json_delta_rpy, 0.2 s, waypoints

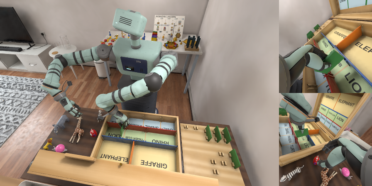R 515 -219 200, -27 34 -90, 77 63 0, 34, tips 13 16 104, 20 62 105, 6 63 105. L 494 39 112, 15 3 -99, 13 -99 -1, 1, tips 13 -32 105, 20 -46 105, 6 -46 105. Base. Camera 854 257 818, -67 -20 -71, -28 96 -1

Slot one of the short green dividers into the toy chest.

{"right": {"position": {"x": -0.2, "y": -0.1, "z": 0.0}, "thumb": {"thumb_x": 0.2, "thumb_y": 0.1, "thumb_z": 0.0}, "index": {"index_x": 0.0, "index_y": -0.8, "index_z": 0.0}, "middle": {"middle_x": 0.0, "middle_y": -0.8, "middle_z": 0.0}}, "left": {"position": {"x": -0.3, "y": -0.3, "z": -2.5}, "rotation": {"roll": -0.4, "pitch": 1.6, "yaw": 0.0}, "grip": 0.00, "thumb": {"thumb_x": 1.7, "thumb_y": -12.3, "thumb_z": -4.2}, "index": {"index_x": -0.6, "index_y": 6.4, "index_z": -1.9}, "middle": {"middle_x": -0.9, "middle_y": 5.5, "middle_z": -2.9}}, "base": {"forward": -0.1, "left": 0.0, "turn_left": 0.0}}
